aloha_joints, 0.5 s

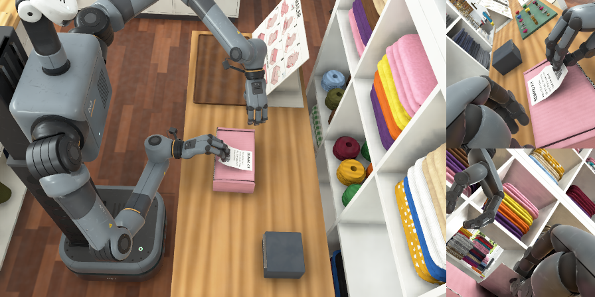R joints 20 31 -74 106 -71 -82 100, 491 -14 926, 86 -7 -51, 50 -4 86, 0, tips 17 43 122, 24 53 125, 6 54 124, -13 46 118. L joints 87 68 -90 103 125 -41 -44, 578 110 965, 3 -4 -100, -20 98 -4, 24, tips 17 -27 123, 25 -68 124, 6 -67 124, -14 -67 121. Torso joints 655. Base. Camera 439 -703 1991, 4 55 -83, 100 1 5
[1.521, 1.186, -1.577, 1.791, 2.175, -0.718, -0.761, 0.25, 0.017, -0.027, 0.123, 0.025, -0.068, 0.124, 0.006, -0.067, 0.124, -0.014, -0.067, 0.121, 0.347, 0.545, -1.287, 1.845, -1.235, -1.432, 1.750, 0.00, 0.017, 0.043, 0.122, 0.024, 0.053, 0.125, 0.006, 0.054, 0.124, -0.013, 0.046, 0.118, 0.655, 0.000, 0.000, 0.000]

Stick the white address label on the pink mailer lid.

[1.586, 0.945, -1.657, 1.763, 2.085, -0.616, -0.511, 0.25, 0.017, -0.026, 0.123, 0.025, -0.067, 0.124, 0.006, -0.068, 0.124, -0.015, -0.067, 0.121, 0.347, 0.544, -1.288, 1.841, -1.236, -1.431, 1.754, 0.00, 0.023, 0.069, 0.109, 0.022, 0.031, 0.114, 0.006, 0.042, 0.117, -0.012, 0.046, 0.118, 0.655, 0.000, 0.000, 0.000]
